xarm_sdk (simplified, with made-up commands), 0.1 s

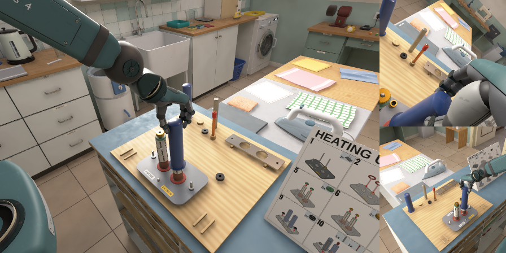R 494 -25 249, 1 2 -100, 99 -12 0, 34, tips 15 21 124, 24 70 125, 6 70 125. Base. Camera 204 -392 592, 55 58 -60, 72 -69 -2
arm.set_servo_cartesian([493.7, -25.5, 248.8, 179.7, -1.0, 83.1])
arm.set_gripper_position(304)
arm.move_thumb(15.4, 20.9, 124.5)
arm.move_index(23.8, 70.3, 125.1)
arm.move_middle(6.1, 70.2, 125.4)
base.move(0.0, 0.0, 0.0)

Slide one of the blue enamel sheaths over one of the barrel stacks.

arm.set_servo_cartesian([493.3, -25.4, 219.6, 179.8, -0.9, 83.0])
arm.set_gripper_position(174)
arm.move_thumb(16.6, 40.4, 120.2)
arm.move_index(22.4, 59.8, 122.5)
arm.move_middle(5.9, 60.8, 122.4)
